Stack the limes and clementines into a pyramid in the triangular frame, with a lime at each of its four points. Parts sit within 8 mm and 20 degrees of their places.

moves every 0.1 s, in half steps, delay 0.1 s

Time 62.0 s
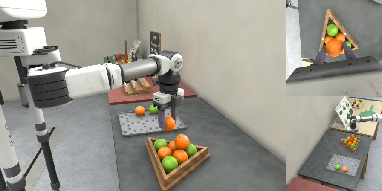C522 R521593412500600500574500567052e447538360

R500526500
R500554498
R498566500
R500560500
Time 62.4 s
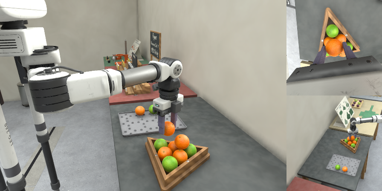C522 R522600412500600500574500567052e447541360

R500548500
R500534500
R500516500
hold
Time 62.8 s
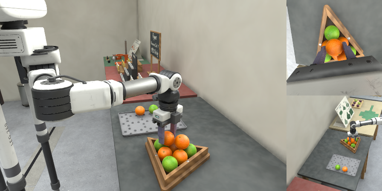C522 R521609412500600500574500567052e448546359

hold
R500500500500500500517
hold
hold
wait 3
